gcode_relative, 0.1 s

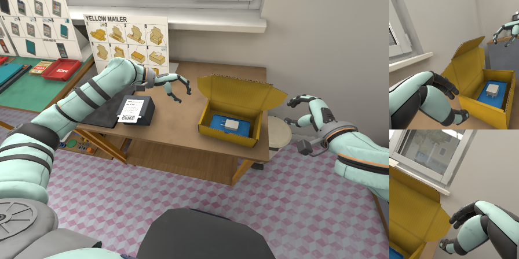R 509 -161 893, 48 37 -80, 87 -8 48, 32, tips 12 17 104, 18 62 105, 4 61 105. L 553 173 850, -17 -56 -81, -78 58 -24, 32, tips 13 -17 104, 18 -61 105, 3 -62 105. Base. Head 14 45. Camera 200 20 1243, 49 17 -86, 24 -97 -6

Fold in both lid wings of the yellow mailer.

T1 G91 G1 X1.9 Y-6.4 Z-0.6 A3.0 B2.0 C-0.2 S31.4
T2 G91 G1 X5.0 Y1.8 Z2.0 A-1.4 B1.8 C3.5 S32.1
